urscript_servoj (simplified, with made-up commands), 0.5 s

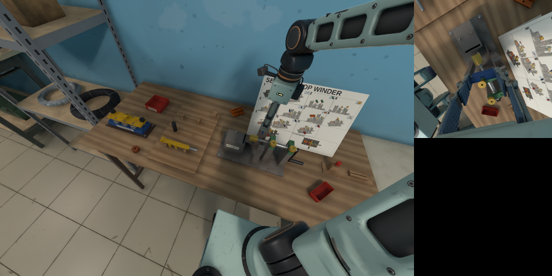R joints 46 20 68 109 -21 65 -49, 439 79 223, 1 -1 -100, 98 -20 1, 55. Torso joints 343. Base. Camera -11 160 641, 56 21 -80, 34 -94 0
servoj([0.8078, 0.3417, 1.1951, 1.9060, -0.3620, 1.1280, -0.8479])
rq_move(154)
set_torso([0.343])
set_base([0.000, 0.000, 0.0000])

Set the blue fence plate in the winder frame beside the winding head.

servoj([0.5680, 0.4778, 1.1117, 1.9685, -0.5120, 0.9993, -0.7815])
rq_move(171)
set_base([0.000, 0.000, -0.0002])
